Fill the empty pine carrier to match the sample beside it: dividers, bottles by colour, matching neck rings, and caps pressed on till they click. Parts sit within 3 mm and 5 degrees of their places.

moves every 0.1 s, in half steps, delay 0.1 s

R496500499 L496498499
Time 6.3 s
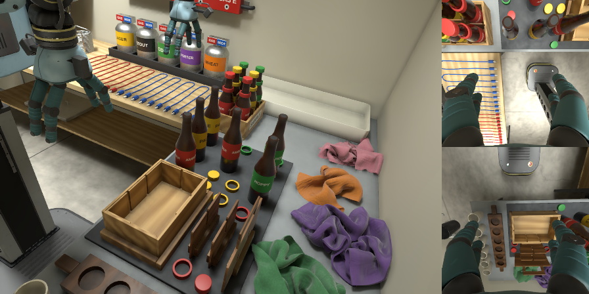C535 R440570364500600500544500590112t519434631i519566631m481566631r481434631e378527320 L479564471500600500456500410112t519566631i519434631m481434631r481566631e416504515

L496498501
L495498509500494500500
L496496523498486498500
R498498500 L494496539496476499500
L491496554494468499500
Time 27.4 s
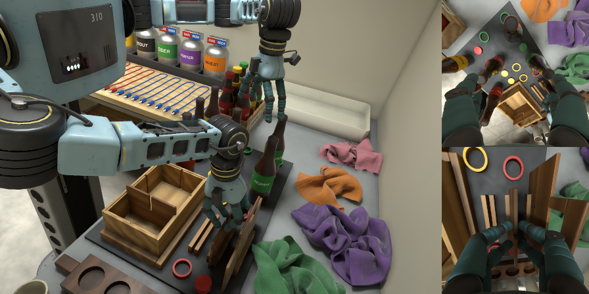C535 R518624353513599494589486458003t519491632i519511631m481510632r481489631e445552320 L535577411500600500545500411112t519566631i519434631m481434631r481566631e511537482

Rt500500499i500499499m500500499r500505500
Rt500503499i500497499m500496499r500501500
Rt500513494i500482491m500481491r500515492
Rt500522488i500469481m500468480r500528482
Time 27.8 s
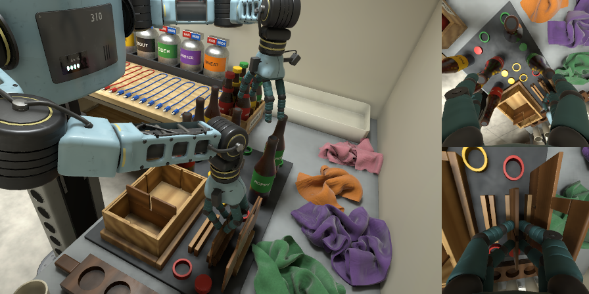C535 R518624353513599494589486458000t519493631i519509631m481509632r481493631e445552320 L535577411500600500545500411112t519566631i519434631m481434631r481566631e511537482

Rt500527482i500461471m500461470r500536472
R496496499r500535474
R496476499t500526483m500462471r500534474
R496452501500498500500t500525484
R496426503498484502500e501460494
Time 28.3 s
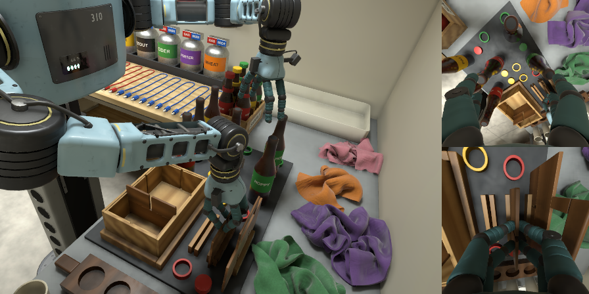C535 R518622353513599494590486458000t519494630i519509631m481508631r481494630e445551319 L535577411500600500545500411112t519566631i519434631m481434631r481566631e511537482

R491410506499468504500
R478406514499448504500
R463410524499432506500
R447422537499422506500
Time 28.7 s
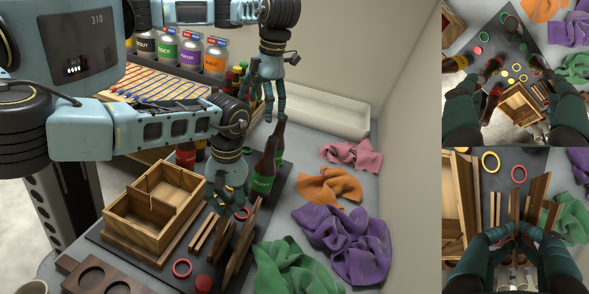C535 R516609355512599496597487478000t519494630i519509631m481508631r481494630e444545317 L536577411500600500545500411112t519566631i519434631m481434631r481566631e511538482

R437436545499418506500
R426452553501418506500
R420466556501416506500e478484479
R416476559501416504500
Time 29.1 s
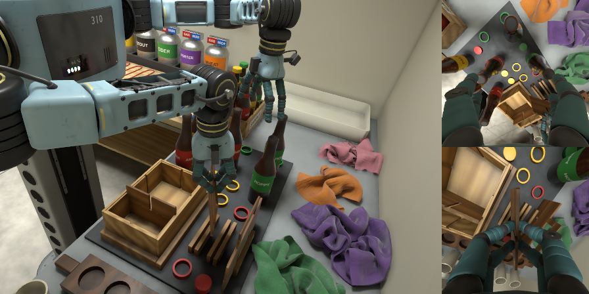C535 R506600362511599501597490521000t519494630i519509631m481508631r481494630e440541314 L535577411500600500545500411112t519566631i519434631m481434631r481566631e511537481

R415484561501416504500
R415490561502416502500
R413494563502416502500
R413498561504416501500
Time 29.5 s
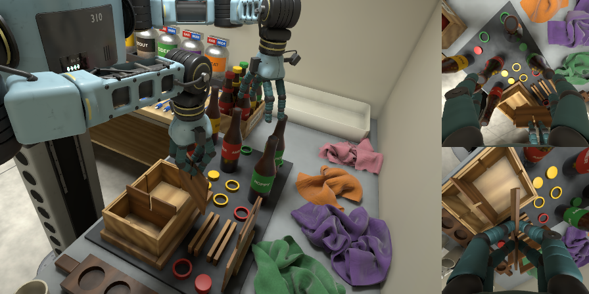C535 R493598372509599505579490561000t519494630i519509631m481508631r481494630e438540311 L535577411500600500545500411112t519566631i519434631m481434631r481566631e511537482

R416506559504418499500
R431518548504430499500e495508497
R449526537502444500500
R469522521502464500500
